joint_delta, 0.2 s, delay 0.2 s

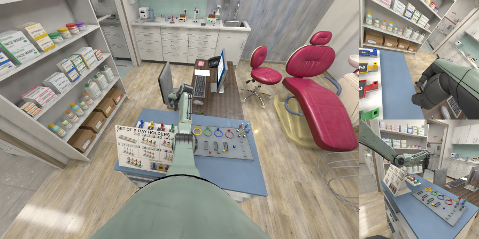R joints 2 44 60 23 -75 -39, 818 70 161, 0 0 -100, 80 60 0, 12, tips 19 34 149, 21 78 151, 7 52 90, -13 49 80. Torso joints 746. Base. Camera 107 2 871, 64 2 -77, 3 -100 0

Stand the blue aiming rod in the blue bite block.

R500500499501501499499t501500500i500499499m500500500r500501499 B500500383
